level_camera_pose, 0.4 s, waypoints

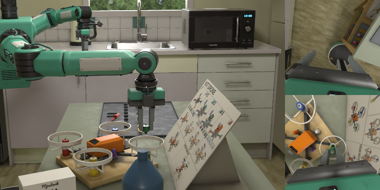R 8 416 1259, -1 100 1, 99 1 16, 21. L -318 317 2281, 0 100 0, 25 0 -97, 110. Base. Camera 1341, 0 24 97, 100 1 0
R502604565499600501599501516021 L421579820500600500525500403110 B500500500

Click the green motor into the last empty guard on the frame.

R503612561499600500598500520008
